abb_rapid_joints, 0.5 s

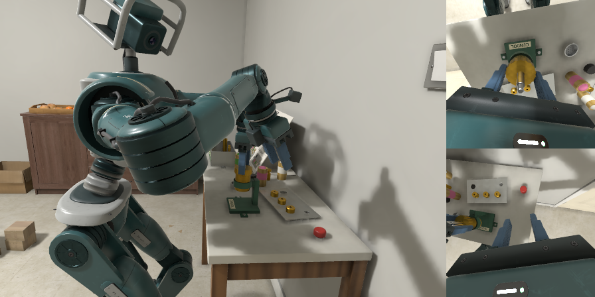R joints 96 68 -76 132 -95 80 42, 416 -213 1015, 46 20 -87, 38 -92 -1, 40. L joints 90 18 -86 108 -88 94 -111, 370 5 921, -1 -1 -100, 35 94 -2, 57. Torso joints 330. Base. Camera 219 -813 1208, 9 96 -26, 100 -9 4
T_ROB_R: MoveAbsJ [95.7,68.5,-75.7,131.7,-94.9,80.4,42.3], vmax, fine, tool0;
T_ROB_R: g_MoveTo 39.7;
T_ROB_L: MoveAbsJ [90.0,18.2,-85.6,107.8,-87.9,93.5,-111.0], vmax, fine, tool0;
T_ROB_L: g_MoveTo 57.2;
Set_torso [329.7];
Set_base [0.0,0.0,0.0];

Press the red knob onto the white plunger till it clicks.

T_ROB_L: MoveAbsJ [90.0,18.3,-85.4,108.0,-87.7,93.5,-112.1], vmax, fine, tool0;
T_ROB_L: g_MoveTo 68.3;
Set_base [-0.1,0.1,0.0];
